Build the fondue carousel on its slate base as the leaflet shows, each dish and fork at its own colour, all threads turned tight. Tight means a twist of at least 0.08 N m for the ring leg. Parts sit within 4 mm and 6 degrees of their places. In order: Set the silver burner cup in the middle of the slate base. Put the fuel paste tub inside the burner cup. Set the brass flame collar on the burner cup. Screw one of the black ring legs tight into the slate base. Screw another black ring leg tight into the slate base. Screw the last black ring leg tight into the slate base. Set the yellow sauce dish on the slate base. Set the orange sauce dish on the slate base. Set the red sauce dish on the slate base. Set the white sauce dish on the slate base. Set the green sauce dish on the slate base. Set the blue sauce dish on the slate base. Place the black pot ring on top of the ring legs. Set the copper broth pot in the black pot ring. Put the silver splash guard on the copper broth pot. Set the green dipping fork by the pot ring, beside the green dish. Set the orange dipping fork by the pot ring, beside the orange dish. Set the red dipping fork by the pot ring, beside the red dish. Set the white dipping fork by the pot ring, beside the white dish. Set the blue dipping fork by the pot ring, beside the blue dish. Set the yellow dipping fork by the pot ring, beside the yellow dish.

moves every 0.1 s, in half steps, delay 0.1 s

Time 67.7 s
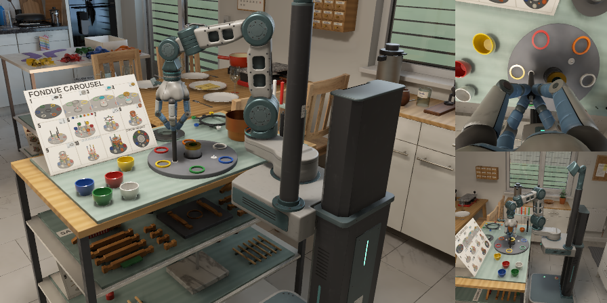C523 R454626611500600500600500504009t500486657i514500657m500514658r486500657e523543600

hold
R501496502
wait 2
Rt500510495i486500492m499484491r516500491
R500494500t500501500i501500500m500501500r501500500
Rt500498500i502500500m500502500r498500500
Rt500496500i504500500m500504500r496500500
Rt500494499i505500499m500506499r494500499
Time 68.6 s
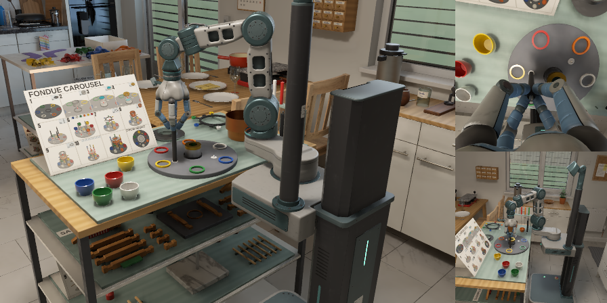C523 R454625611499600500600501504013t500484658i517500657m500517658r484500658e523543600

Rt500494500i505500500r494500499
Rt500497500i503500500m500503499r496500500
Ri501500501m500501500
hold
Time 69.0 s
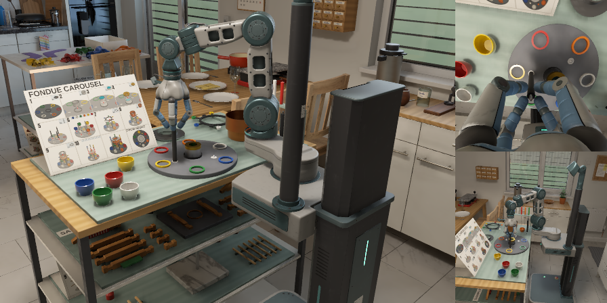C523 R454625611499600500600501503024t500478657i521500657m500522657r478500657e523543600

R500502500r501500500
Rr501500500
hold
hold
R502486499
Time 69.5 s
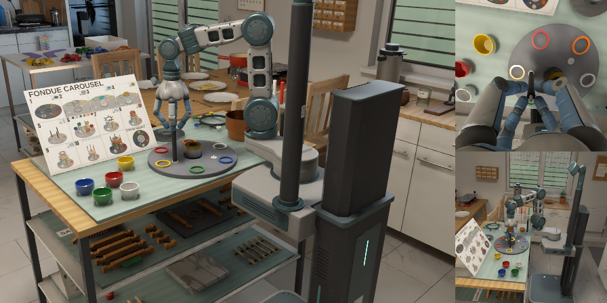C523 R454625611499600500600501503024t500479657i521500658m500522658r479500657e523543600

R502470499t500495500i505500500m500505500r495500500
R507450501500498500500
R519436506500492500500m500504500
R547434519499472498500
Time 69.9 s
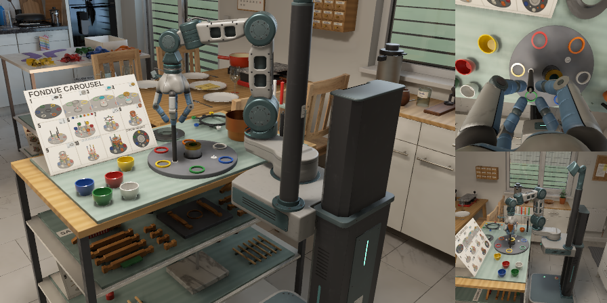C523 R455618611499600500600501505032t500474657i525500658m500525658r475500657e525542599

R578440531499448498500
R594460534500424500500
R599482534500406500500
R596500533499400498500
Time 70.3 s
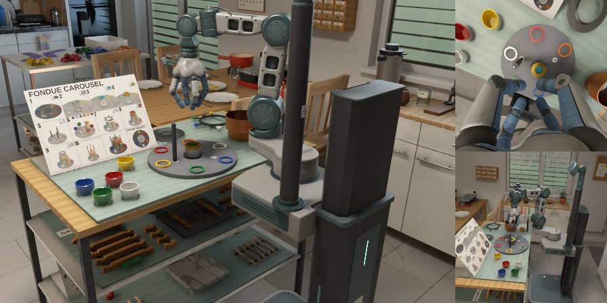C523 R470607617499600500589501545034t500474657i526500658m500526658r474500657e539543600

R594510534501398497500
R594516532501398497500e580508505
R594516532499398498500e579506502
R593514535499398498500
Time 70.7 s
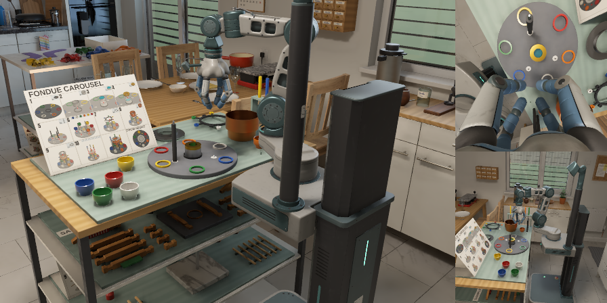C523 R490609624500600500537500593034t500474657i526500658m500526658r474500657e557544600

R593510535500398500500
R593504535500398500500
R594498537499398498500
R593496539501398497500
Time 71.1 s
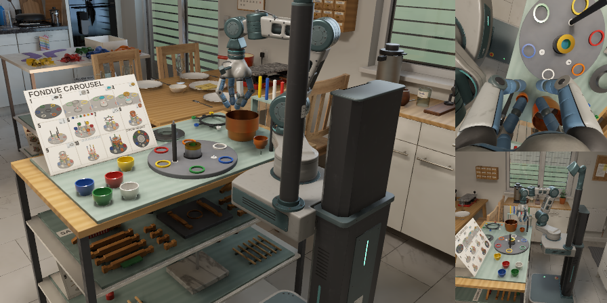C523 R509611631499600500466500594034t500474657i526500658m500526658r474500657e572546597

R591494540502398499500
R592494542500398500500
R592500542499402498500
R586514540501420497500
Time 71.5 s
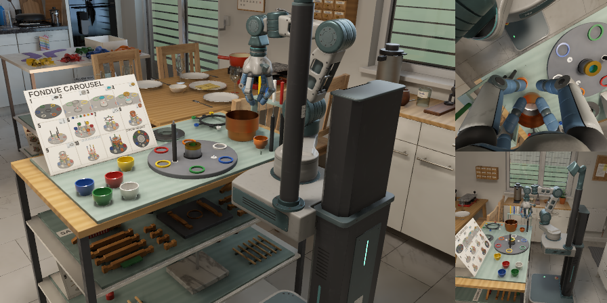C523 R529610640499600499412500547034t500474657i526500658m500526658r474500657e581546591

R577526536502442499500
R554534525502468499500
R527536514502486499500
R507528505502494499500
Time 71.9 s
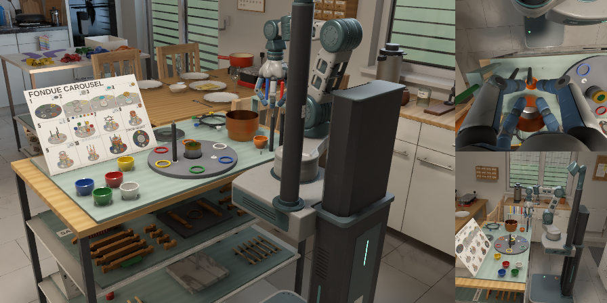C523 R543616646500600499401500513034t500474657i526500658m500526658r474500657e584545587

R501516502
R500506500
hold
hold
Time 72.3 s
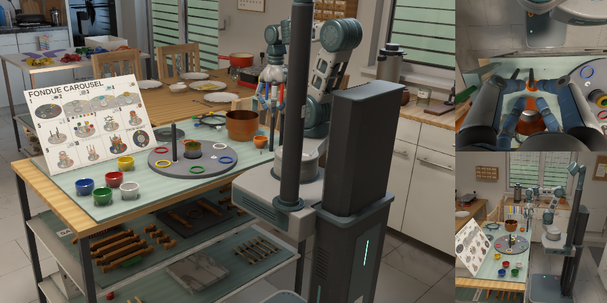C523 R543619646500600500401500511034t500474657i526500658m500526658r474500657e584545587

hold
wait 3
R500510500
R501522497
R501538497
